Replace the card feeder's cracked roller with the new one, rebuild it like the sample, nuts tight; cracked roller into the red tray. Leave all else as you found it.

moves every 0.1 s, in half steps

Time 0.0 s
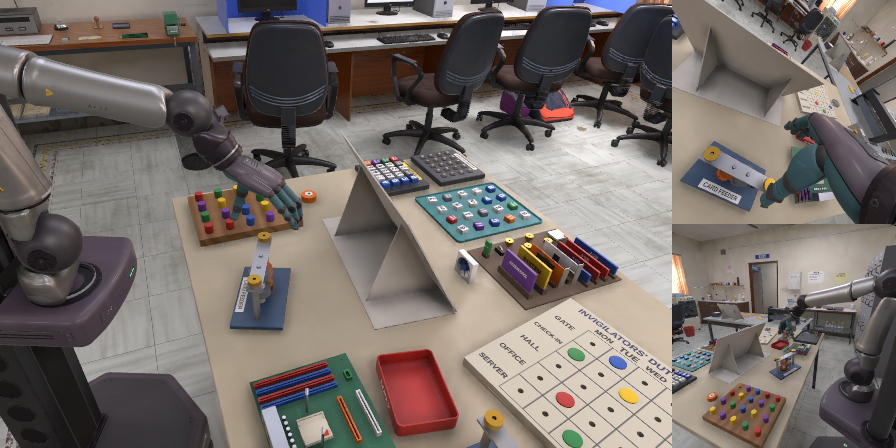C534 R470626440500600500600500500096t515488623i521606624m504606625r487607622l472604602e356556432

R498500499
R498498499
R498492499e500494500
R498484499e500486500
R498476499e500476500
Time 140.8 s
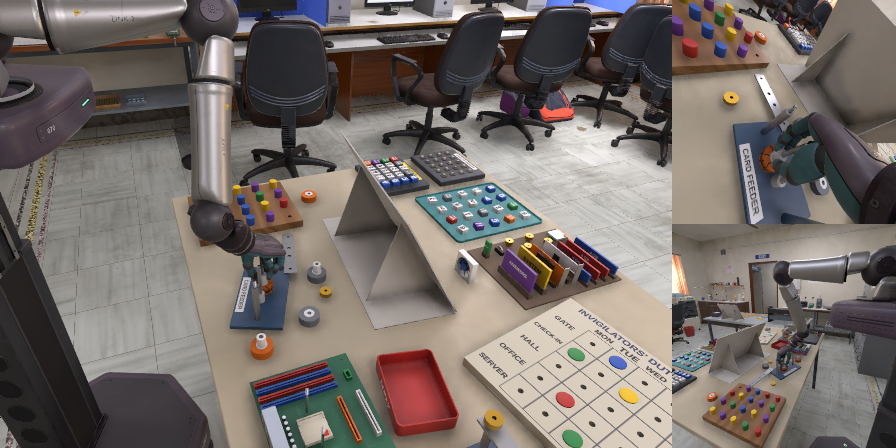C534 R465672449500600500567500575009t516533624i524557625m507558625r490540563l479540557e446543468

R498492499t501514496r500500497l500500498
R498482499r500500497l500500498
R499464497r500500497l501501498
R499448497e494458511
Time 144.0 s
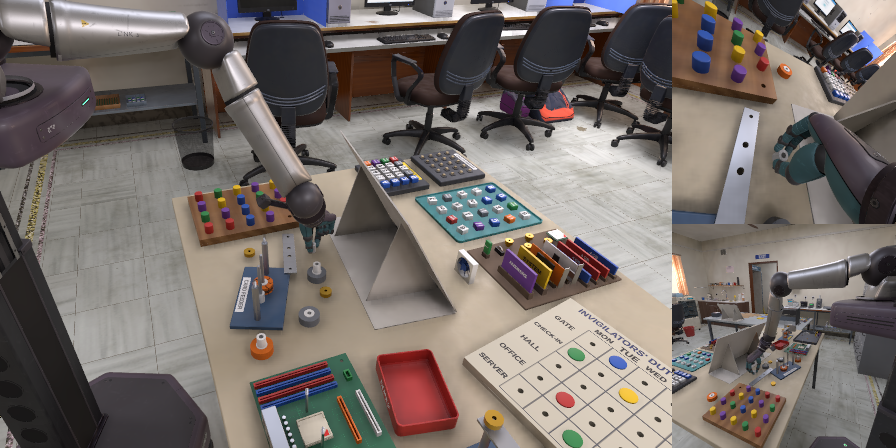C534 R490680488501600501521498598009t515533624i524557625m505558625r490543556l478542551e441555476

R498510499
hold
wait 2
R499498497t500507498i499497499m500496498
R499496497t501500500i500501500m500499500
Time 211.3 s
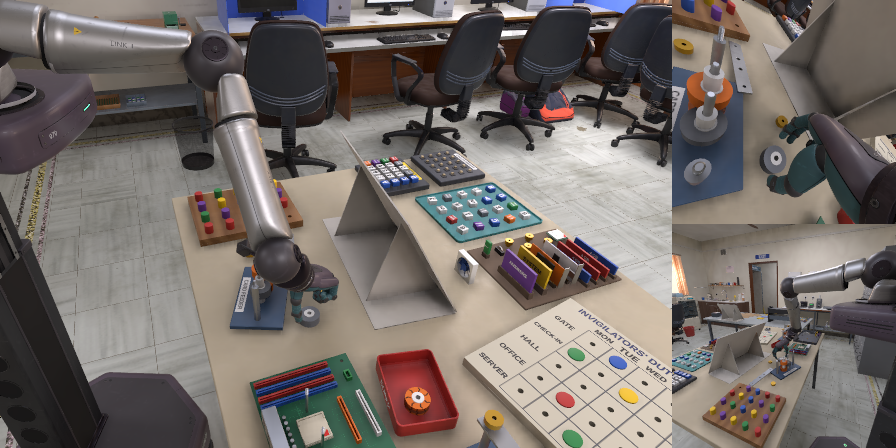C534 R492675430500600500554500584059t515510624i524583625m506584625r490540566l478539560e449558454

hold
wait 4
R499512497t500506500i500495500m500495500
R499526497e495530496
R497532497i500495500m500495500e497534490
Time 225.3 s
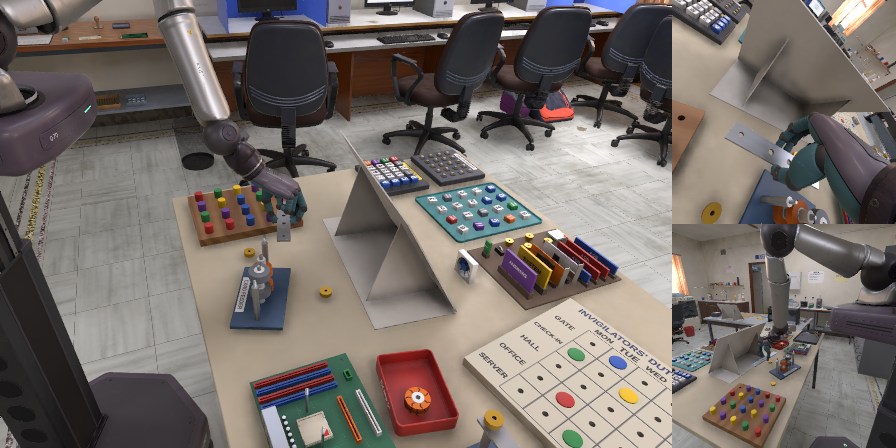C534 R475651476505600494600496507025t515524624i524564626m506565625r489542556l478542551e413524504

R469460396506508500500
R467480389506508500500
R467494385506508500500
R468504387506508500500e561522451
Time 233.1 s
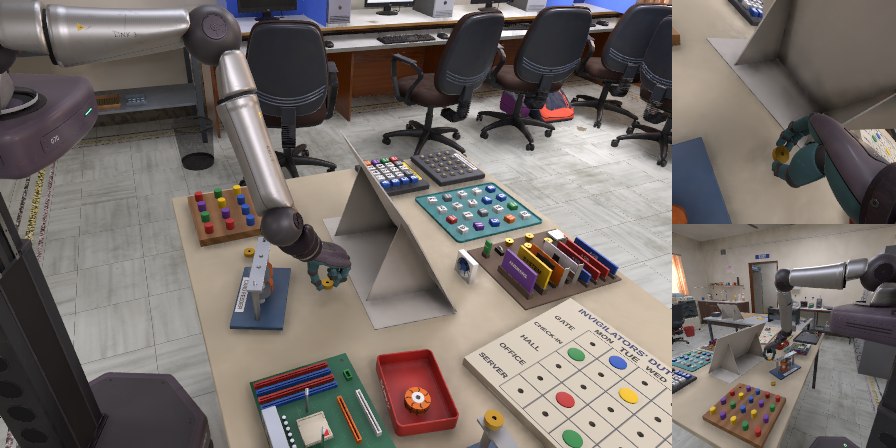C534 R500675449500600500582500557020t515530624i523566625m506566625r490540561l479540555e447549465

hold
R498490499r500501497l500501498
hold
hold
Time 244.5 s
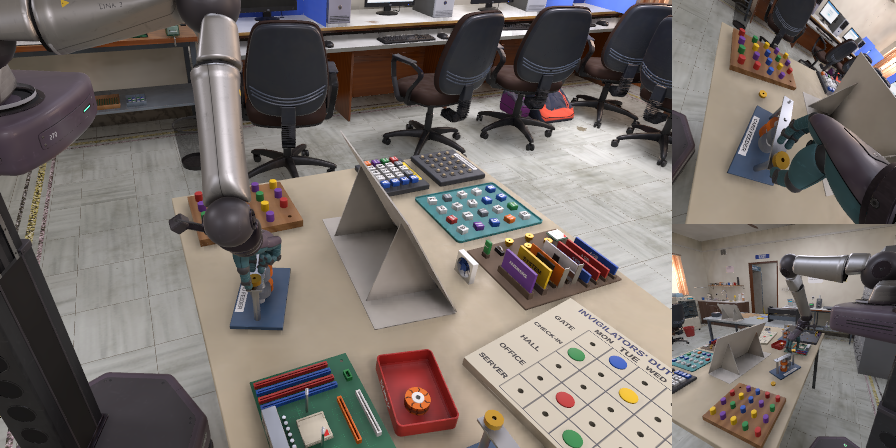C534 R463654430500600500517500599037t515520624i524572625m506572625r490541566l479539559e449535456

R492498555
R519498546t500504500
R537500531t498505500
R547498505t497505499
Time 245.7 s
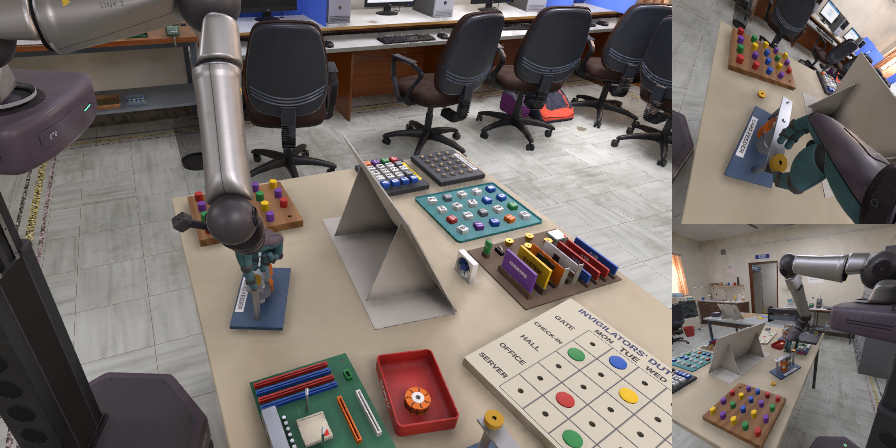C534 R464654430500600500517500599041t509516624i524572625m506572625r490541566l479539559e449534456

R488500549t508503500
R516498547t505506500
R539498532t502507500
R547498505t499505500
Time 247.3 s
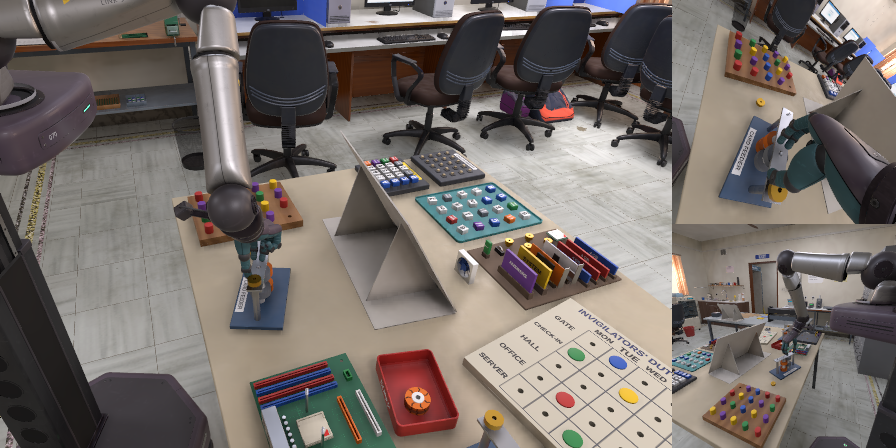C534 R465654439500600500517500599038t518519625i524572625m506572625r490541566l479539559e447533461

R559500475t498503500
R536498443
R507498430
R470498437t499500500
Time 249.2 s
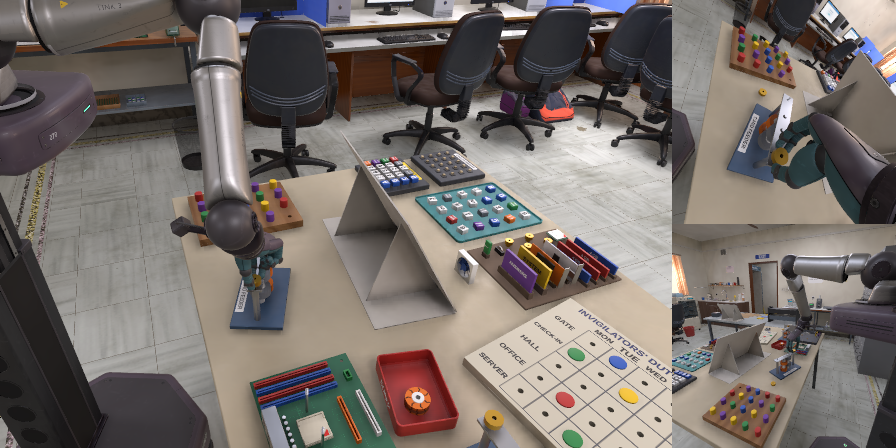C534 R465654427500600500517500599022t515526624i524564626m506564626r490541566l479539559e450535453

R498500499500528500500t501510498i499498499m500497498r500500499e499496502
R499500497500546500500t502518496i499496498m500495497r500500497l500500498
R499500497500560500500t502519496i499494498m500493498l501500497
R500498500500568500500t502514496i499495498m500494498r500500497
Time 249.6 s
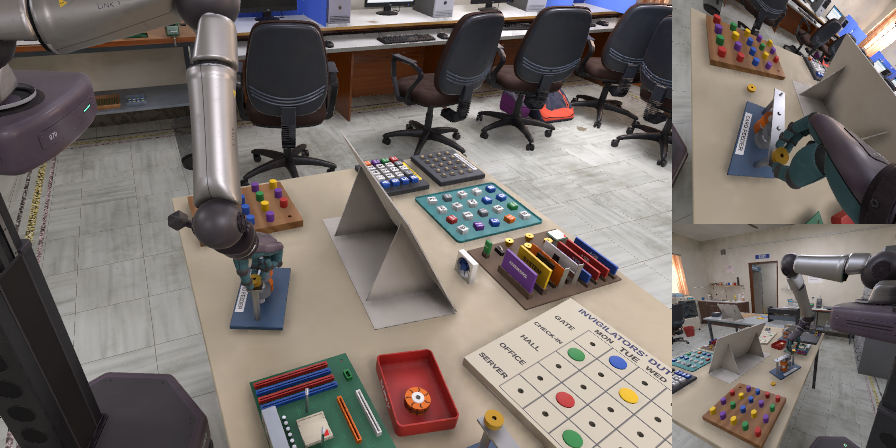C534 R465654427500600500538500592019t514529624i524563625m506564625r491541564l479539557e450533453

R500498500501570498500t502514496i499494498m500493498r500500497l501501497
R500498500501570498500t502516495i498493498
R500498500500570500500t503518495i498492498m500492497r499500497l500500498e495478502
R501498498500572500500t503519495r499500497l500500498
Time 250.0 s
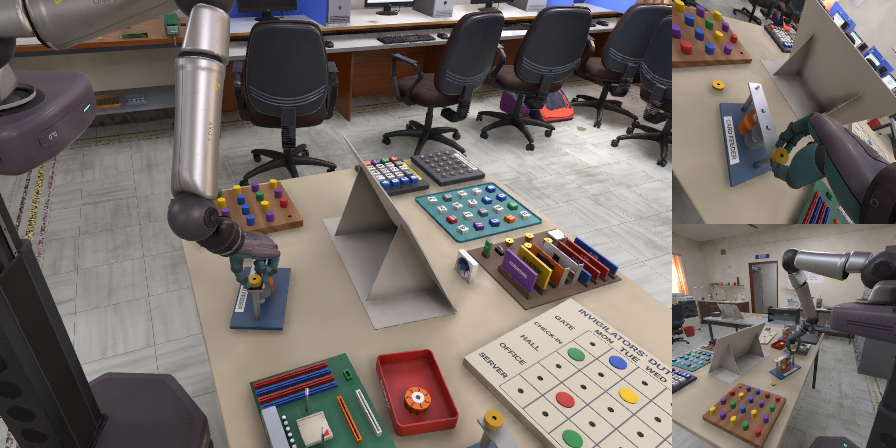C534 R465654427500600500572500569019t514529624i524563625m506563625r490540561l479540555e449529452

R500498500500570500500l500500498
R499498497500570500500r500501497l500501498
R499500497500568500500e491484524
R499498497500562500500
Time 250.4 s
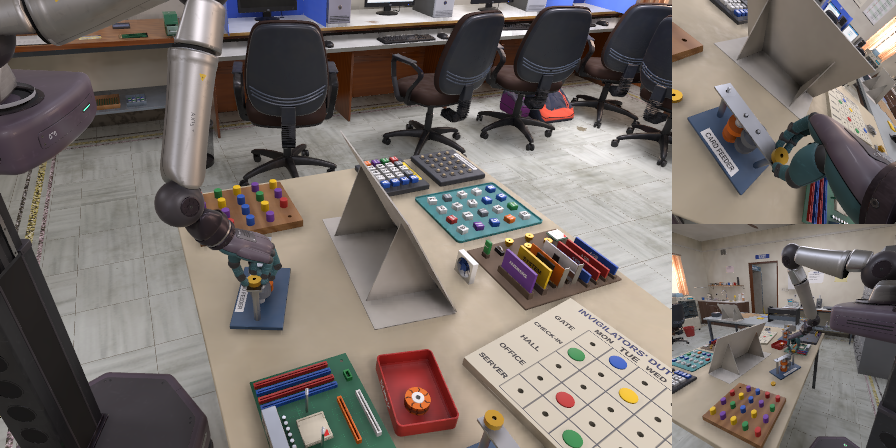C534 R465654427500600501594500534019t514529624i524563625m506563625r490541557l479540552e448525454

R498500499498550499500t503519494r500501499l500501499
R499500497498532499500
hold
Rt506519494r500501499
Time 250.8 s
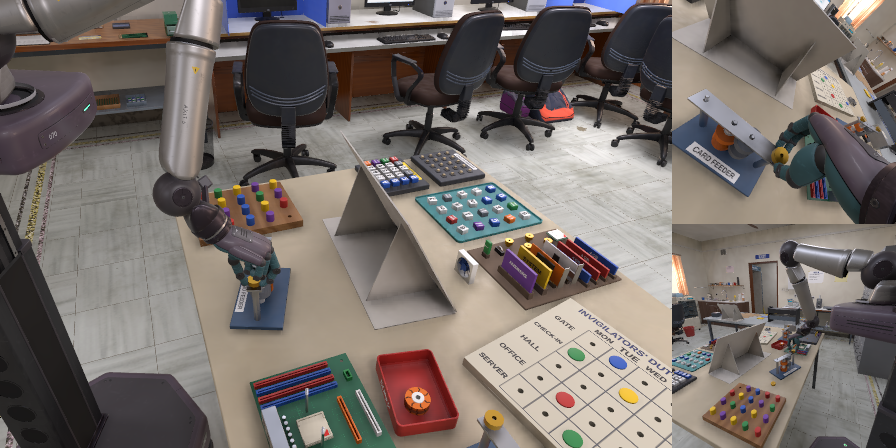C534 R465654427500600500599500512019t512529624i523563625m507563625r490542557l478541551e447524457

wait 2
R500498500
R500498500501502498500t507519494i499491497
R500498500501512498500
R500498500501528498500
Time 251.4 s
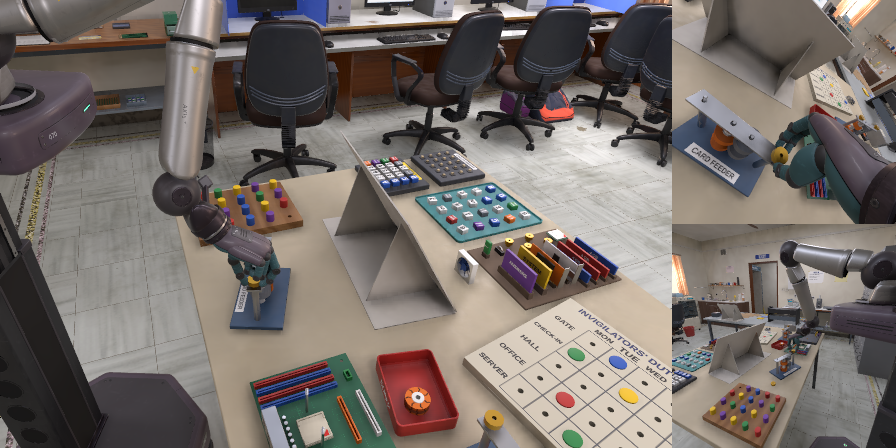C534 R465654427500600500600500510018t513529624i524563625m507562625r490543556l478541551e447524458

R500498500500548500500
R500498500500564500500
R500498500500572500500t508519494e477490555
R500498500500574500500
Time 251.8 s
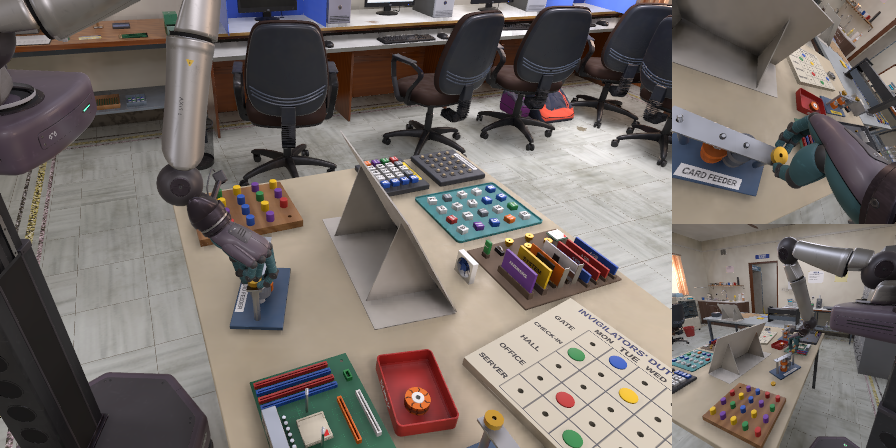C534 R465654427500600500598500478018t514529624i524563625m507562625r490543556l478541551e445522463

R500498500501566498500
R500498500501552498500
R500498500501532498500
R502498501500516500500
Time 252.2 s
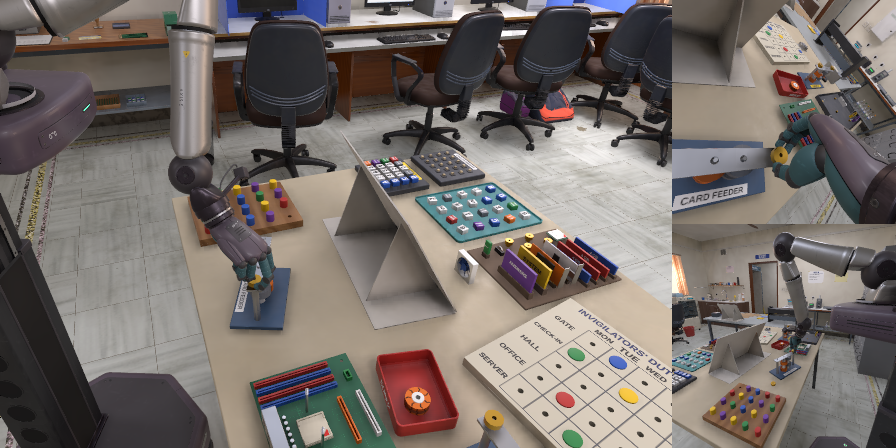C534 R465654427500600500585500448018t514529624i524563625m507562625r490543556l478541551e441522471

hold
hold
hold
hold
R503498499501502498500t508519494m499494498
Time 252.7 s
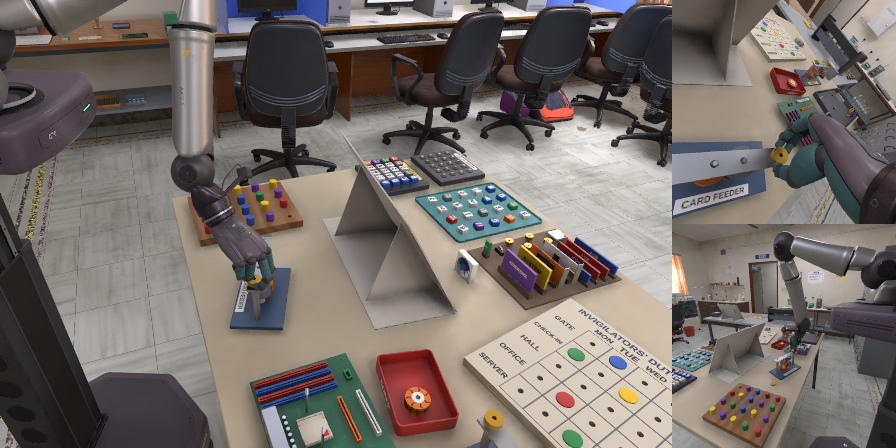C534 R465654427500600500584500446018t514529624i524563625m507562625r490543556l478541551e441522472

R503498499501514498500
R501498498500530500500
R501498498500550500500
R501498496500568500500
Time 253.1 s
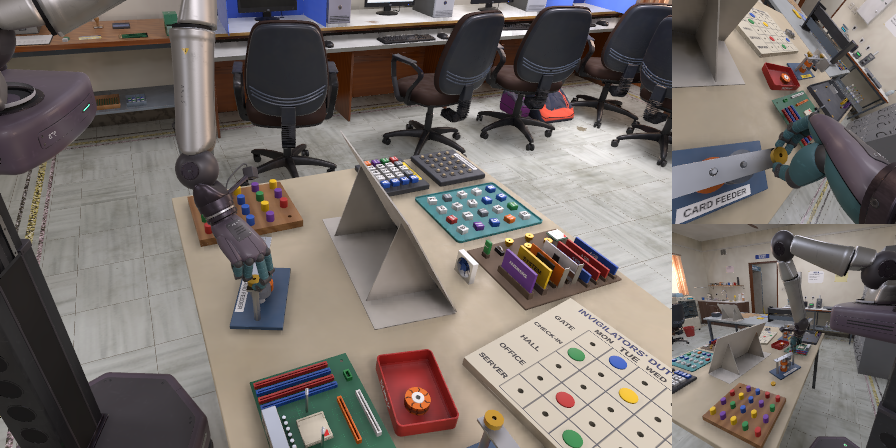C534 R465654426500600500576500434018t514529624i524563625m506561625r490543556l478541551e438522477

R500500496500578500500
R501500498501580498500
R503498503501568498500t509520494i498491497m500497499e383622640
R505498504501554498500
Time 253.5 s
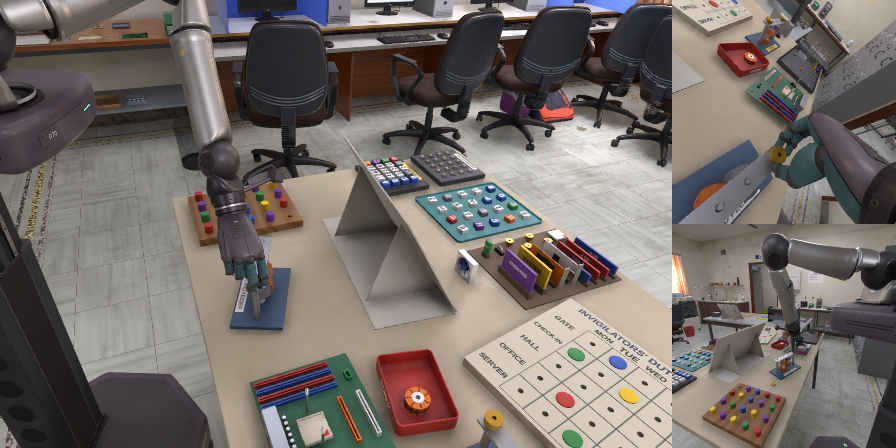C534 R464654426499600500540500409017t512529624i525563625m506559624r490543556l478541551e423535499

R506498502501534498500
hold
Rt513519494i497489497
hold
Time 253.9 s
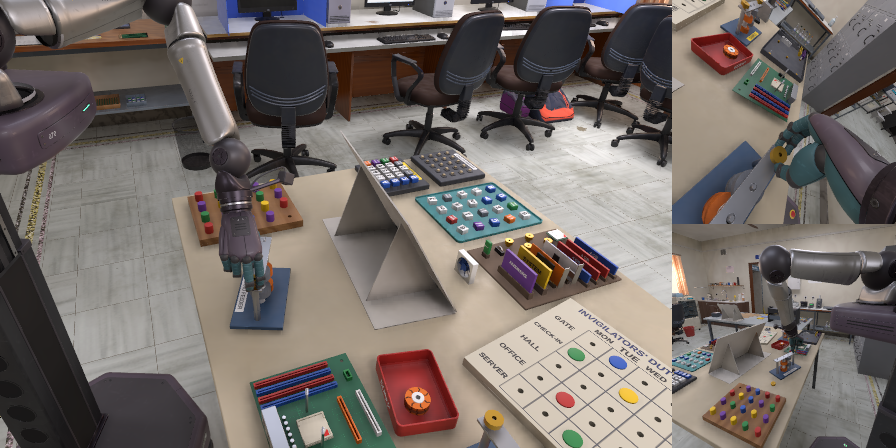C534 R464654427500600500527500404017t511530624i524563625m506560624r490543556l478541551e416543505

hold
hold
R505498498500504500500
R505498498498512499500
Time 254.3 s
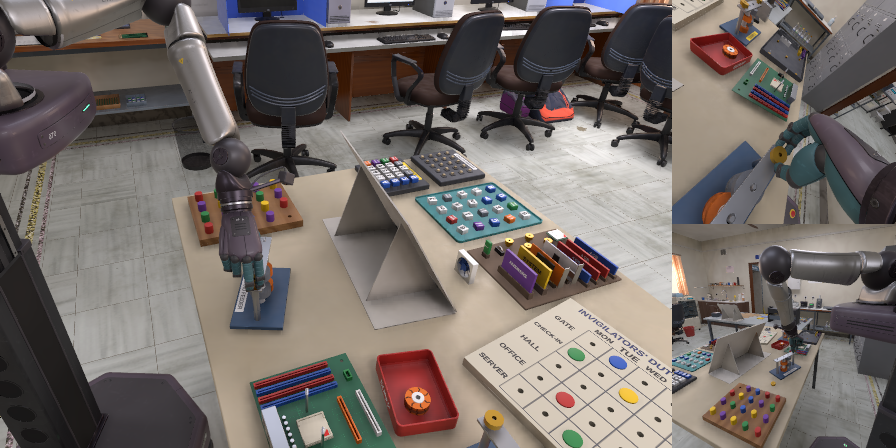C534 R464654427500600500526500403017t511530624i524564625m505560624r490543556l478541551e416544505

R505498498499522497500
R505498498501530498500
R505498498501532498500
R505498498500534500500
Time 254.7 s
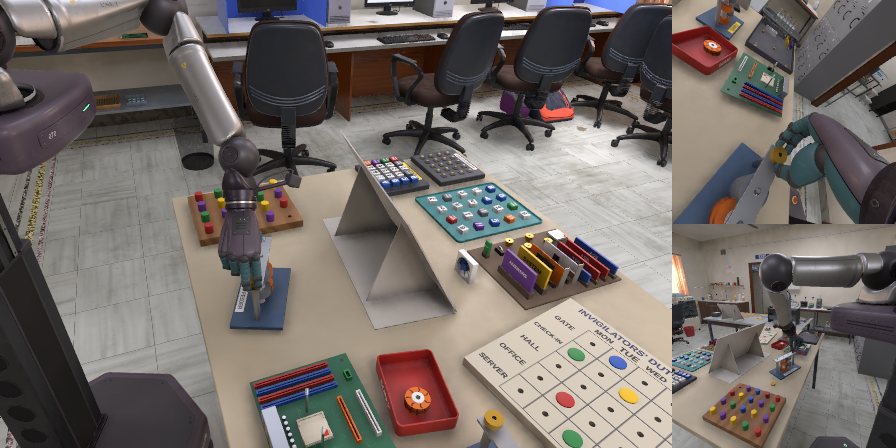C534 R464654427500600500510500401017t511530624i524564625m506560625r490543556l478541551e413549507

R505498498500532500500
R505498498500524500500
Ri497488496
hold
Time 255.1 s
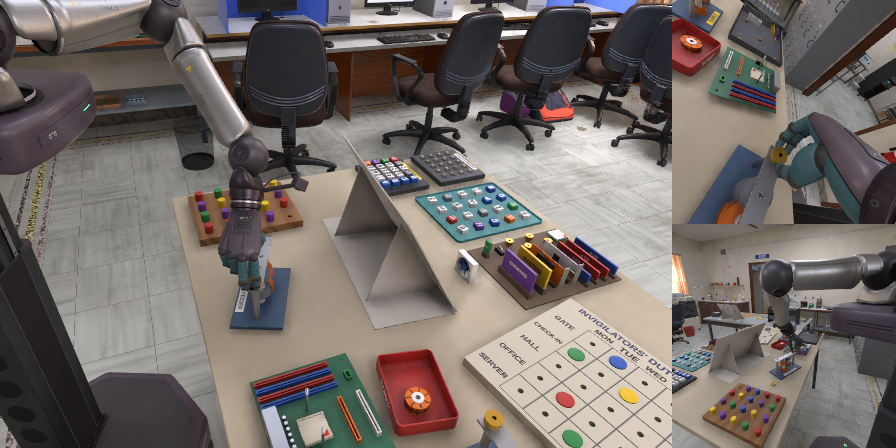C534 R464654427500600500498500400017t509530624i524563625m506561625r490543556l478541551e413552508

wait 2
R503498497501502498500t508510498i499494498m500498499
R503496497t500501500i501500500m500500501
Rt500498500i500502500m500502500
R503496497t501496500i500504500m500504500
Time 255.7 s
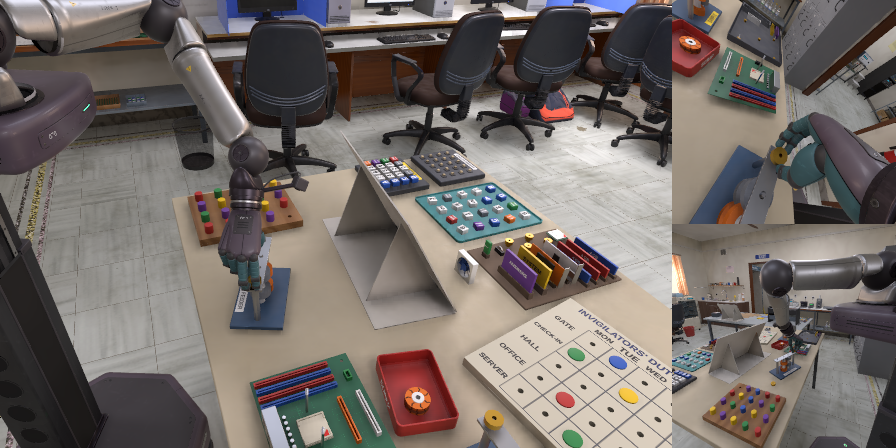C534 R465654427500600500498500400020t507528624i524565626m505562625r490543556l478541551e413552508

R503490499t504490500i499510500m500512500r500499502l500499501
R501482498t506489500i500510500m501515500r500497503l501497503
R497476497t506492500m501511500r500498506l500498505
R496472500500498500500t503498500i500502500m501504500r500499504
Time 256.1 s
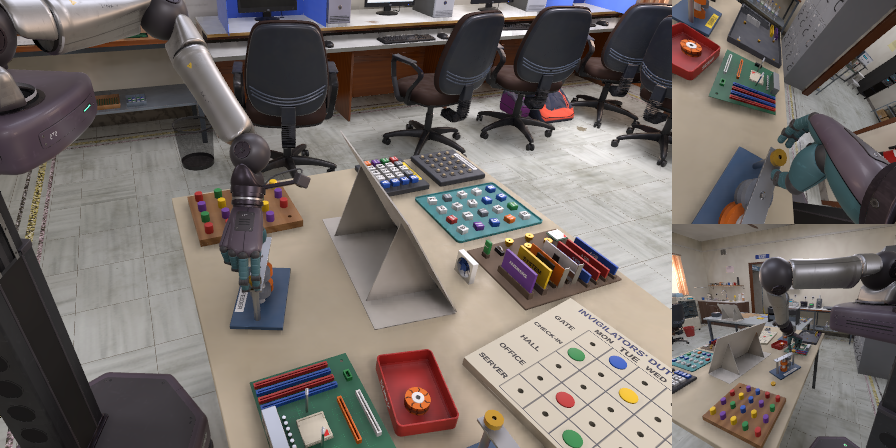C534 R465652427500600500497500400043t513517624i524575626m506576625r490540559l479539554e413551508

R492458516500486500500t502501500m500499500r500500503l500500502
R489448541500468500500r500500502l501500502e453448527
R481456572500444500500r500500502e430430538
R474474597500424500500r500500502e423424535
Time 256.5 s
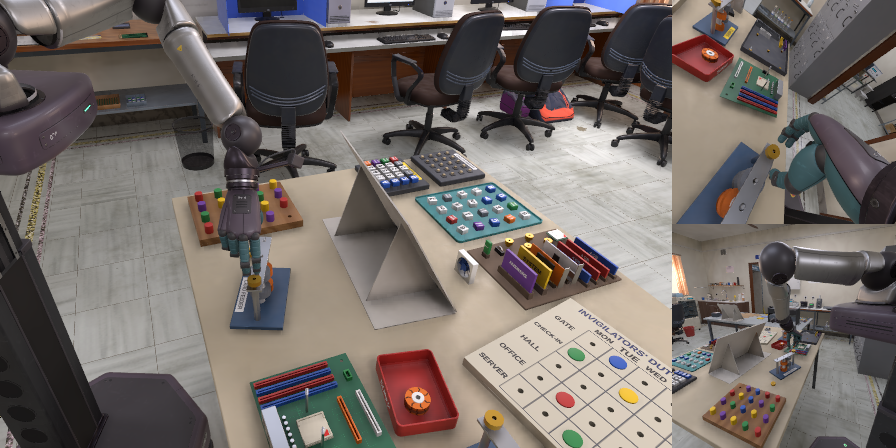C534 R464645433500600500513500401042t515518624i523575626m506576625r490540563l479539557e406542511

R469490615500412500500r500500502l500500502e431410523
R470498619500408500500r500500502e458396503
R470504619500406500500
R470508619498406499500l500500501
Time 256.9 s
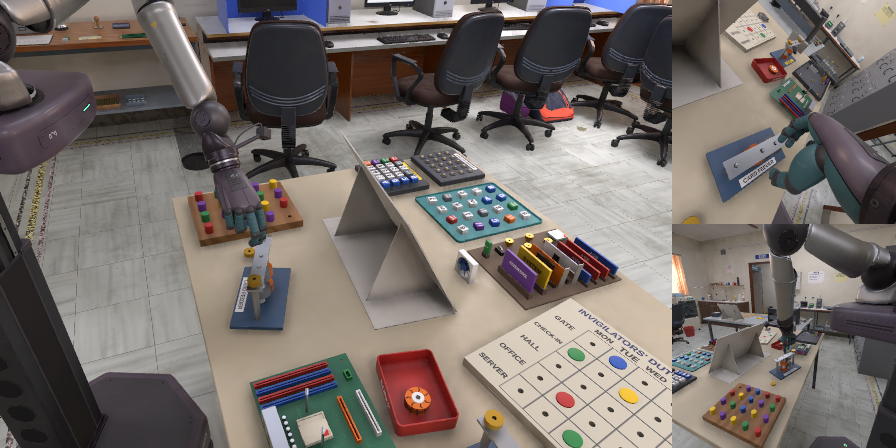C534 R459644453500600500562500421042t515518624i523575626m506575625r490540565l479539559e398526513

R473522616499406497500r500500501e538430461
R474538614501406498500e544470468
R478562603503406499500
R481582589502406501500
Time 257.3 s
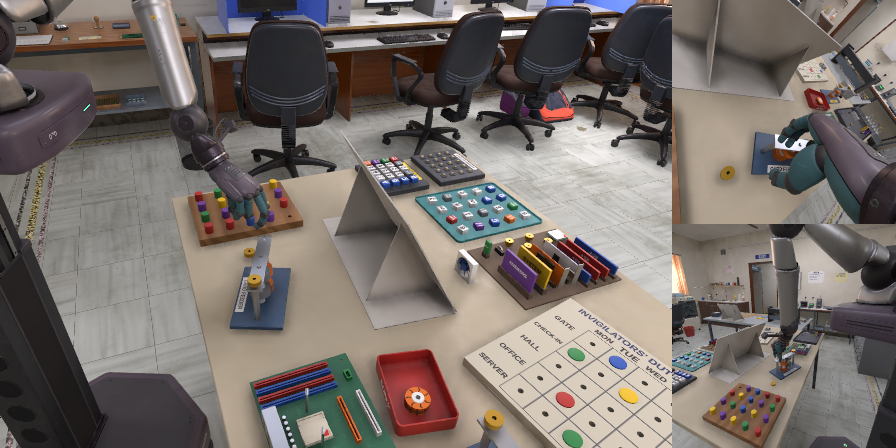C534 R455650472500600499594499466042t515518624i523575626m506575625r490540566l478539560e405518507

R486602565502406501500
R487612544502410501500
R491606524504420501500e561612480
R492588510504434501500e546600481
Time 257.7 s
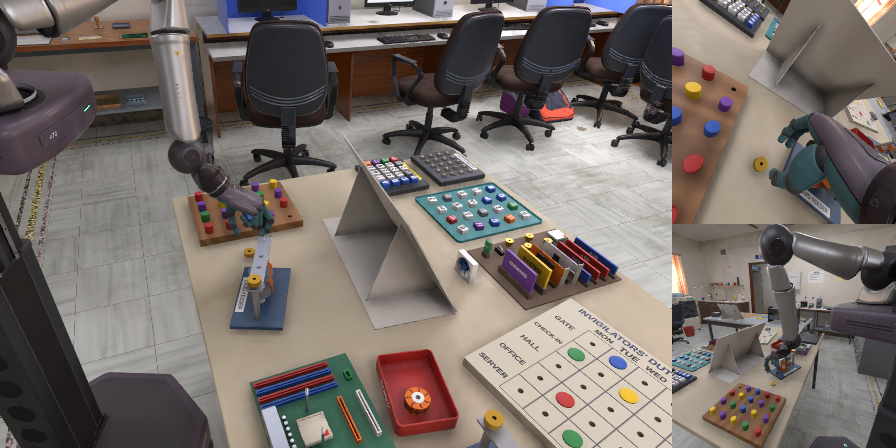C534 R453667482501600499598500519042t515518624i523575626m506575625r490540566l478539560e417534504

R496560500502454501500
R498536495500472500500
R500518496500486500500
hold
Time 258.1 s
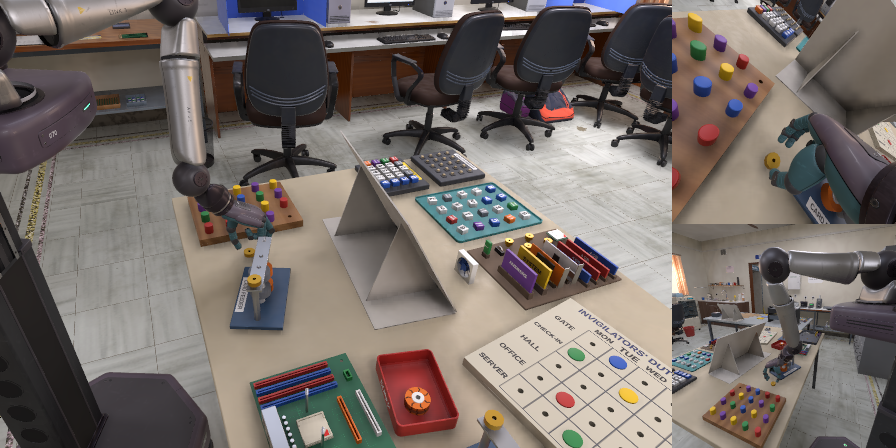C534 R453675483500600500592500540042t515518624i523575626m506575625r490540566l478539560e420543502

hold
hold
hold
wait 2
R497514497t500504501i500495500m500495500
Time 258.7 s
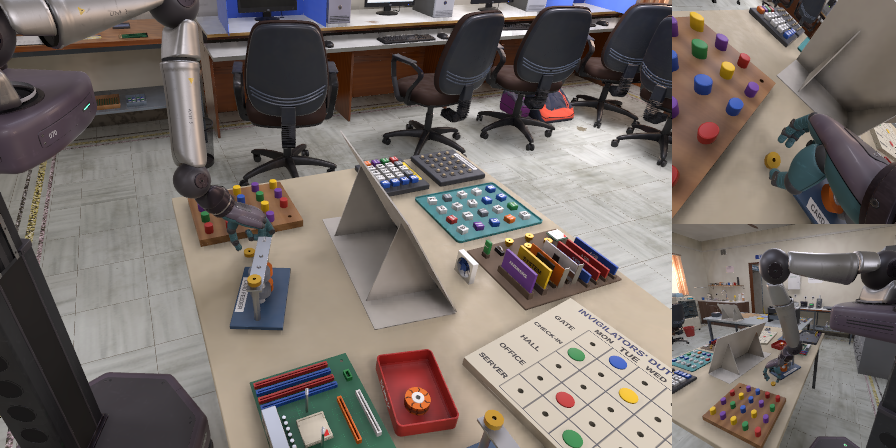C534 R453676483500600500591500541041t515518624i523575626m506575625r490540566l478539560e421544502

R495526496
R495532496t500504500i500494500m500495500
R499524497t500505500i500494500m500495500
R499514497t500505500i500494500m500495500
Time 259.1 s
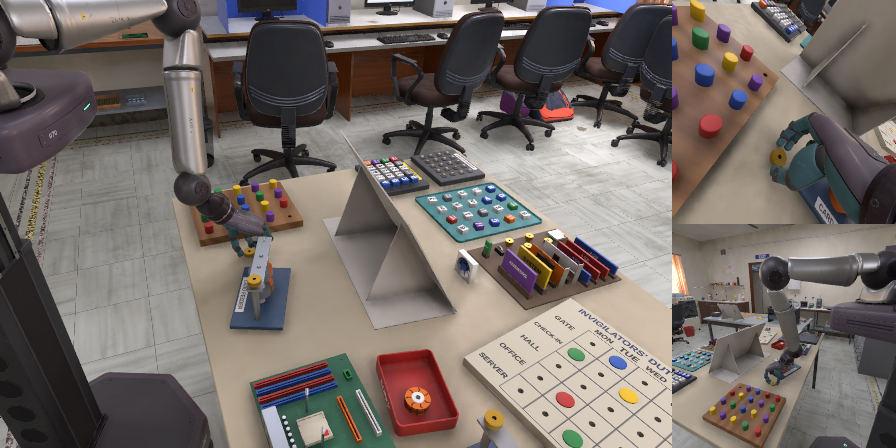C534 R453680482500600500591500540028t515524625i523567626m506568625r490540566l478539560e421548502

Rt500504500i500494500m500495500
Rt500505500i500494500m500495500
Rt500501500i500499500m500495500
Rm500495500
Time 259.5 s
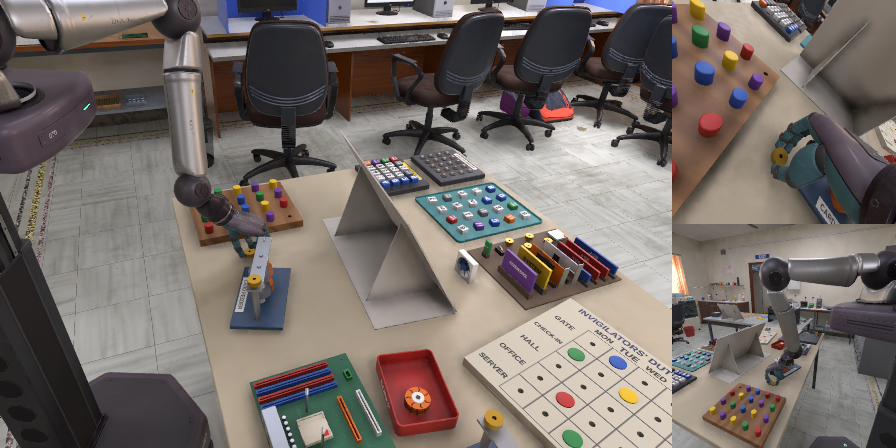C534 R453681482500600500591500540022t515526625i524564626m506563626r490540566l478539560e421549502

Rt500505499i500496499m500499500
Rt501511497i499493498m500498498r500500498l501501498
R498498499r500500497
R498490499t501511497m500496498l501500497
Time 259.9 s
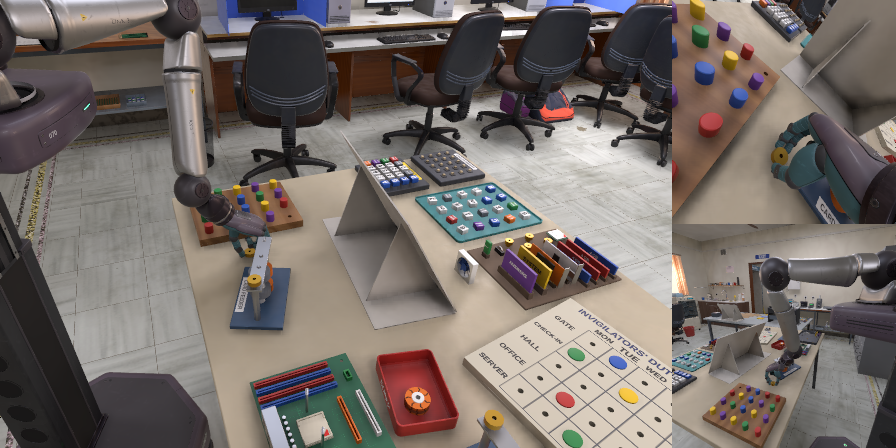C534 R453681482500600500591500540020t515527624i524563626m506563625r490540564l479540558e421549502

R498478499t501511497i499493498r500500497l500500497
R499466497r500500497
R499458497m500495498r500500497l500500498
R499460497t501511497r500500497l501501498
